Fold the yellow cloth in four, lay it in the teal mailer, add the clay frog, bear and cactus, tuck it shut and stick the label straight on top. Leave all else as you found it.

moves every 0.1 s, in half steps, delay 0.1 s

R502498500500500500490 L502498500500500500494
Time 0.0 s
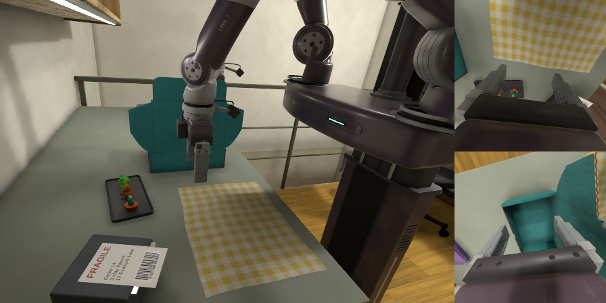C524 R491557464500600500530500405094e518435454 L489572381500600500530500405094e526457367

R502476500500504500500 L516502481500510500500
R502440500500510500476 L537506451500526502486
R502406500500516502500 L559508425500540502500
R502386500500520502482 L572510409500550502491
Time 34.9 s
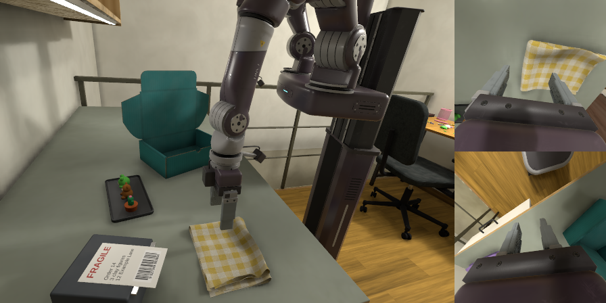C524 R516569522493600500493500400040e523442522 L505593366501600497530497405082e525470383

L499536496
L499540496
L500532498
L502522500
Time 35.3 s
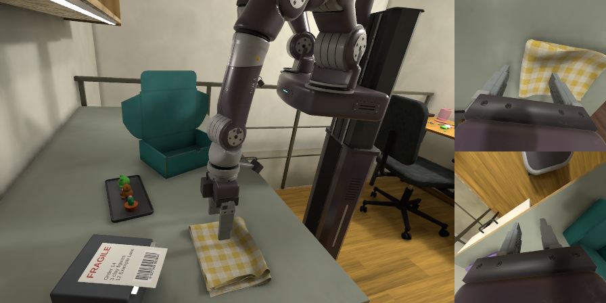C524 R516569522493600500493500400040e523442522 L504600365501600497530497405082e523476381

L502512501
L502506501
L502504501
L502504501
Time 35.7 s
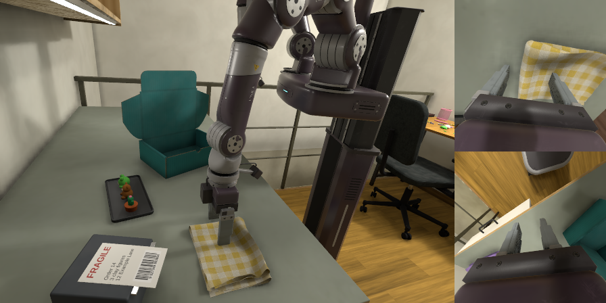C524 R516569522493600500493500400040e523442522 L505603365501600497530497405082e523479381

hold
hold
L504504493498500499481
L508502483498500499467
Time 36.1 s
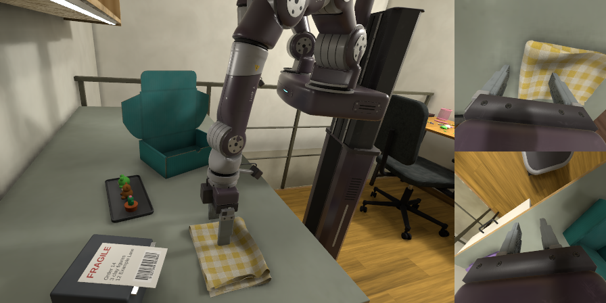C524 R516569522493600500493500400040e522442522 L505603365501600498530498405082e523479380

L509502479496500499500
L508502482496500499490
L508502482496498499490
L508502482495498497490
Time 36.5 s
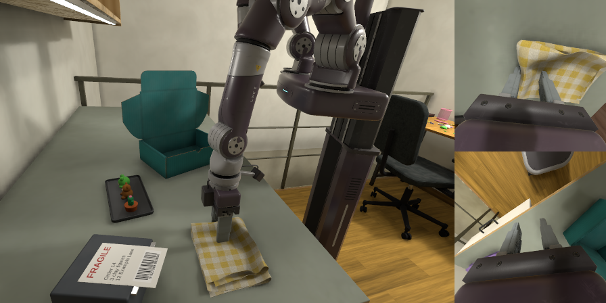C524 R516569522493600500493500400040e523442522 L506603362501600495530495405040e524480379

L508502483493500496490
L508502483489500497490
L508502483486500495490
L506502484484500496490
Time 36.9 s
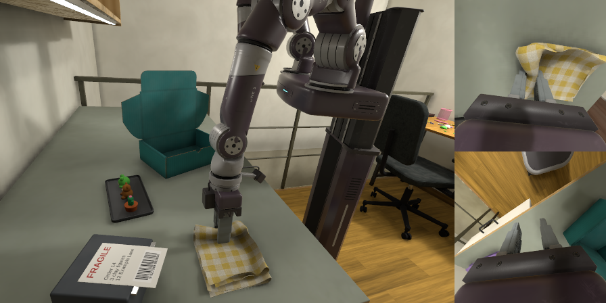C524 R516569522493600500493500400040e523442522 L507603359503599490530490405021e525481380

L506502484489500497490
L507500486495500497494
L505500488498500499493
L502500493500500500494
